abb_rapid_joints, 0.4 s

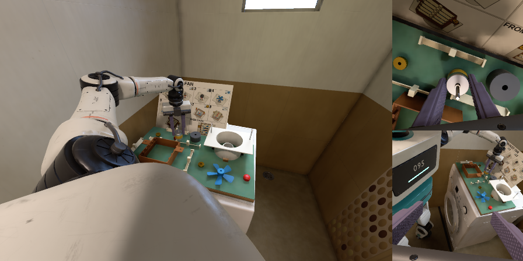R joints 94 54 -52 101 -35 92 -47, 334 -118 442, -26 77 -58, 92 38 8, 128. L joints 44 92 -57 68 -84 79 -129, 321 690 65, -1 0 -100, 96 -26 -1, 41. Torso joints 401. Base. Head 63 36. Camera 110 78 536, 37 72 -58, 89 -46 0
T_ROB_R: MoveAbsJ [93.6,54.3,-52.2,100.6,-35.1,91.8,-46.6], vmax, fine, tool0;
T_ROB_R: g_MoveTo 128.0;
T_ROB_L: MoveAbsJ [44.1,92.2,-56.9,68.4,-83.9,79.1,-129.2], vmax, fine, tool0;
T_ROB_L: g_MoveTo 40.8;
Set_torso [401.1];
Set_base [0.0,0.0,0.0];
Set_head [62.7,35.7];

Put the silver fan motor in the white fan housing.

T_ROB_R: MoveAbsJ [93.5,54.4,-52.1,100.7,-35.1,91.8,-46.7], vmax, fine, tool0;
T_ROB_L: MoveAbsJ [45.9,94.1,-54.1,70.6,-85.0,82.9,-127.1], vmax, fine, tool0;
T_ROB_L: g_MoveTo 0.8;
Set_base [-0.1,0.0,0.0];
